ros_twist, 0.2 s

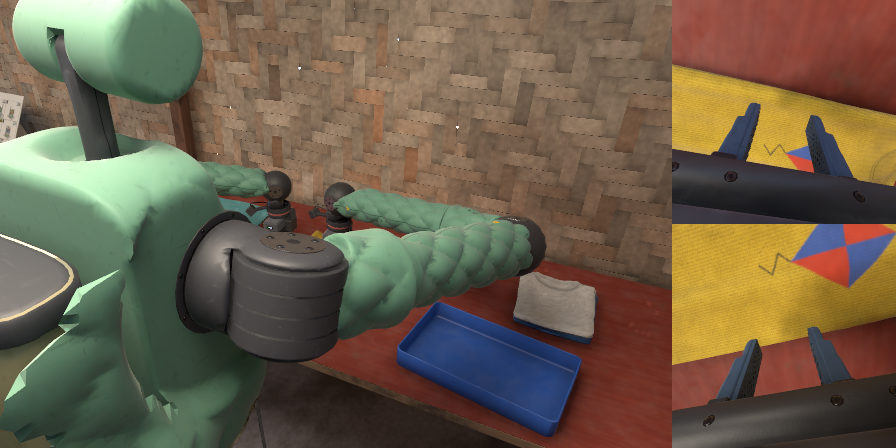R 746 36 847, -1 7 -100, 100 7 0, 48. L 735 200 847, 0 -8 -100, 100 7 -1, 48. Base. Camera -312 -506 1644, 78 40 -49, 45 -89 0

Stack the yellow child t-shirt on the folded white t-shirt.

right_twist: {linear: {x: -0.015, y: -0.010, z: -0.116}, angular: {x: 0.00, y: 0.00, z: 0.00}}
right_gripper: {position: 0.048}
left_twist: {linear: {x: -0.011, y: -0.030, z: -0.114}, angular: {x: 0.00, y: 0.00, z: 0.00}}
left_gripper: {position: 0.048}
cmd_vel: {linear: {x: 0.000, y: 0.000}, angular: {z: 0.00}}
